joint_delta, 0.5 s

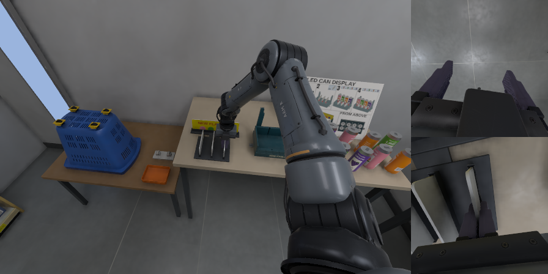R joints -39 122 -30 85 -17 29 7, 307 -701 841, 0 0 -100, -98 -22 0, 8. L joints 28 -5 -9 67 0 -96 9, 584 153 746, 0 0 -100, 0 -100 0, 94. Torso joints 387. Base. Head -70 45. Camera 187 -77 1523, 24 -67 -71, -94 -34 0

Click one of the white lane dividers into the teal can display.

R603548400543513532498492 L499500500499500502500500 T501 B500500500
